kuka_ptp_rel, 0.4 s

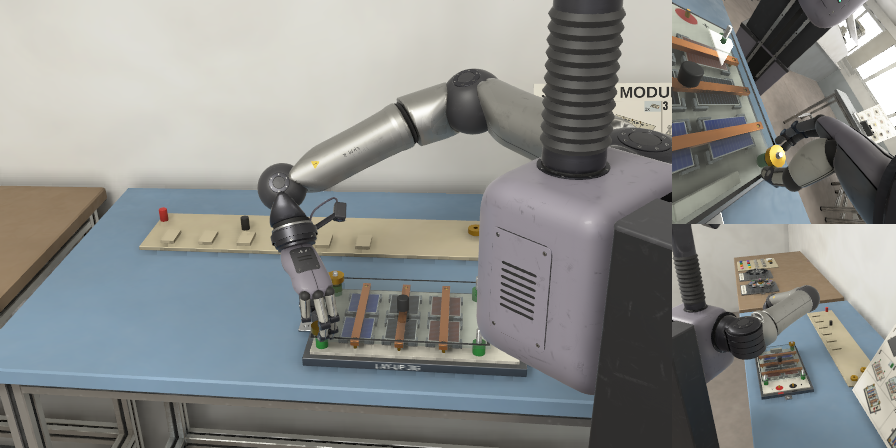R joints 97 14 65 81 141 77 72, 396 54 54, -4 1 -100, -93 37 4, 33, tips 13 16 104, 20 62 106, 5 62 105, -8 35 51. Torso joints 794. Base. Camera -361 642 694, 69 -57 -45, -65 -75 -5

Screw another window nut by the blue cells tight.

PTP_REL {A1 0.23, A2 -10.49, A3 -0.73, A4 -5.43, A5 -9.91, A6 15.33, A7 -26.04}
GRIP(33.8)
SET_thumb({thumb_x 0.1, thumb_y 1.5, thumb_z -0.1})
SET_ring({ring_x 0.1, ring_y -1.0, ring_z 3.2})
